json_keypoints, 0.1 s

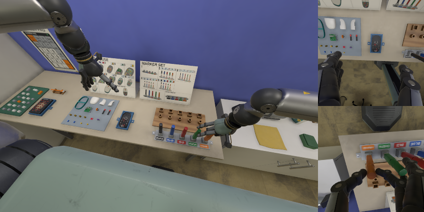R 397 -229 151, 6 8 -99, -5 100 8, 18, tips 0 -18 144, 23 77 145, 0 18 146, -23 77 145. L 447 377 329, 0 0 -100, 0 -100 0, 126, tips 0 76 145, 23 -74 147, 0 -74 147, -23 -74 147. Base. Camera 126 16 708, 57 12 -81, 21 -98 0
{"right": {"points": [389.8, -238.7, 270.3, 398.1, -247.6, 149.4, 396.3, -209.4, 152.5], "thumb": [0.0, -18.2, 144.3], "index": [23.0, 77.4, 144.8], "middle": [0.0, 17.8, 145.9], "ring": [-23.0, 77.4, 145.3]}, "left": {"points": [446.5, 376.9, 449.2, 446.8, 304.4, 328.9, 446.8, 450.5, 329.6], "thumb": [0.0, 75.7, 144.9], "index": [23.0, -74.0, 146.6], "middle": [0.0, -74.0, 146.6], "ring": [-23.0, -74.0, 146.6]}, "base": [0.0, 0.0, 0.000]}

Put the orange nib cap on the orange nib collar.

{"right": {"points": [389.7, -238.6, 270.2, 398.1, -249.2, 149.1, 396.1, -207.6, 152.5], "thumb": [0.0, -20.8, 144.3], "index": [23.0, 79.4, 143.8], "middle": [0.0, 18.6, 145.9], "ring": [-23.0, 79.4, 144.3]}, "left": {"points": [446.7, 377.1, 449.2, 446.9, 304.4, 328.9, 446.9, 450.5, 329.4]}, "base": [0.1, 0.2, 0.000]}
